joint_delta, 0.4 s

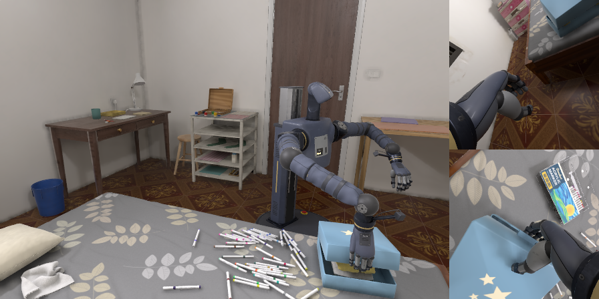R joints 97 52 -117 62 108 -72 60, 577 -410 153, -35 54 -77, 48 -61 -64, 74, tips 15 2 125, 21 93 125, 4 91 125, -12 93 122, -28 90 108. L joints 48 85 -62 128 76 -39 4, 431 271 177, 6 -6 -100, -77 64 -9, 34, tips 15 -23 124, 21 -71 125, 4 -72 125, -13 -72 122, -28 -74 109. Torso joints 373. Base. Camera 933 -1333 791, -75 60 -28, 62 78 0

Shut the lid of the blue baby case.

R447474521426540497450499t499500500i500498500m500500500r500499500l500503499 L500500500500500500500499t500499500m500500499l500500500 B500500500
